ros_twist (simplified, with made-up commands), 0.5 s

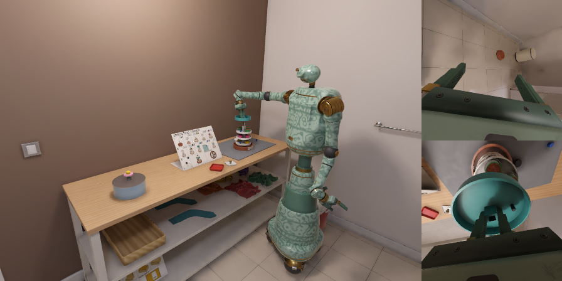R 339 -530 1182, -16 26 -95, -86 -50 1, 23. L -77 325 689, -75 26 -60, -18 80 57, 110. Base. Camera 1065 1472 1621, -19 -93 -30, -98 20 0

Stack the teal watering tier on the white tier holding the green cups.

right_twist: {linear: {x: -0.038, y: -0.018, z: -0.097}, angular: {x: 0.00, y: -0.01, z: 0.00}}
right_gripper: {position: 0.000}
left_twist: {linear: {x: 0.000, y: 0.000, z: 0.000}, angular: {x: 0.00, y: 0.00, z: 0.00}}
left_gripper: {position: 0.110}
cmd_vel: {linear: {x: 0.000, y: 0.000}, angular: {z: 0.000}}
